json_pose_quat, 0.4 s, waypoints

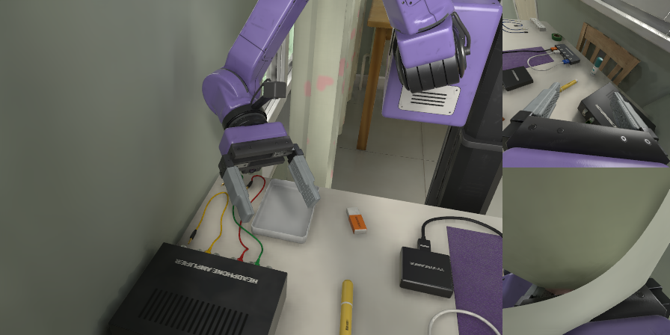R 295 106 337, 10 91 -40, 98 -16 -12, 94. L 258 571 152, -57 70 -43, 73 67 13, 94. Camera 165 997 524, 24 -78 -58, -96 -29 -1
{"right": {"position": [0.295, 0.106, 0.337], "rotation": [0.391, -0.658, -0.516, -0.386], "gripper": 0.094}, "left": {"position": [0.258, 0.571, 0.152], "rotation": [0.463, -0.310, -0.788, -0.263], "gripper": 0.094}}

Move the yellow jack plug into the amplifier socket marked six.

{"right": {"position": [0.294, 0.106, 0.337]}, "left": {"position": [0.344, 0.535, 0.080], "rotation": [0.333, -0.545, -0.670, -0.378]}}
